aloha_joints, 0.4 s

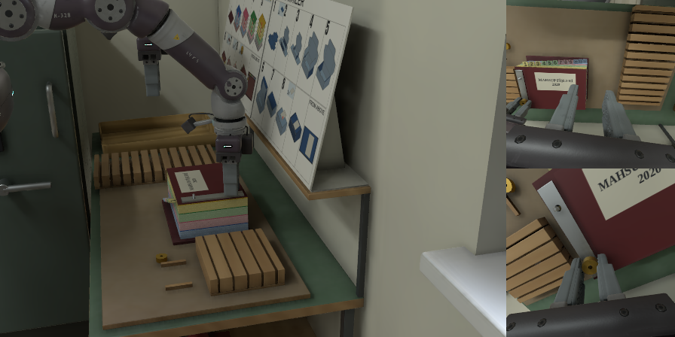R joints -6 69 9 57 -1 46 24, 590 -135 883, 0 -1 -100, 29 96 -1, 22. L joints -16 24 18 95 0 43 9, 455 74 1055, 0 0 -100, 13 99 0, 36. Torso joints 789. Base. Camera 375 -1288 1391, 21 91 -37, 97 -23 -2
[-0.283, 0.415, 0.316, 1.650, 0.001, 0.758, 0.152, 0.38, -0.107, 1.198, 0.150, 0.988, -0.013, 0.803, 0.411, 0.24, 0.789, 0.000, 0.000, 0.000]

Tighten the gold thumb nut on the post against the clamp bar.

[-0.283, 0.418, 0.316, 1.647, 0.001, 0.759, 0.151, 0.38, -0.109, 1.201, 0.156, 0.975, -0.008, 0.819, 1.358, 0.17, 0.789, 0.000, 0.000, 0.000]
